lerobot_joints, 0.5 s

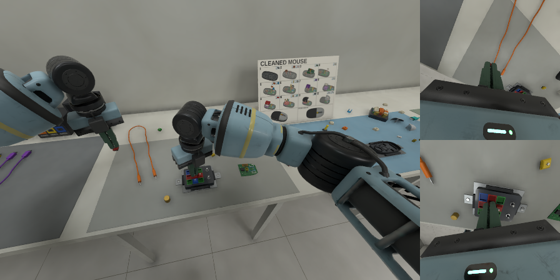R joints 110 3 -82 79 80 -94 42, 508 54 40, -2 4 -100, 54 -84 -5, 3. L joints 112 49 -68 94 85 -106 76, 550 303 130, 0 1 -100, 54 -84 0, 3. Torso joints 354. Base. Head 0 43. Camera 215 0 458, 73 0 -68, 0 -100 0
{"right_j1.pos": 110.2, "right_j2.pos": 3.3, "right_j3.pos": -81.8, "right_j4.pos": 78.9, "right_j5.pos": 80.0, "right_j6.pos": -93.5, "right_j7.pos": 41.5, "right_grip.pos": 2, "left_j1.pos": 112.1, "left_j2.pos": 48.6, "left_j3.pos": -68.1, "left_j4.pos": 93.6, "left_j5.pos": 84.8, "left_j6.pos": -105.8, "left_j7.pos": 76.1, "left_grip.pos": 2, "t1.pos": 353.9, "forward.pos": 0.0, "left.pos": 0.0, "turn_left.pos": 0.0, "pan.pos": -0.1, "tilt.pos": 43.0}

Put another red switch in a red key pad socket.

{"right_j1.pos": 110.3, "right_j2.pos": 3.5, "right_j3.pos": -81.7, "right_j4.pos": 79.2, "right_j5.pos": 80.2, "right_j6.pos": -93.7, "right_j7.pos": 41.5, "right_grip.pos": 16, "left_j1.pos": 112.4, "left_j2.pos": 48.4, "left_j3.pos": -68.6, "left_j4.pos": 93.8, "left_j5.pos": 85.0, "left_j6.pos": -105.5, "left_j7.pos": 76.7, "left_grip.pos": 2, "t1.pos": 353.9, "forward.pos": 0.1, "left.pos": -0.1, "turn_left.pos": 0.0, "pan.pos": 0.0, "tilt.pos": 43.0}
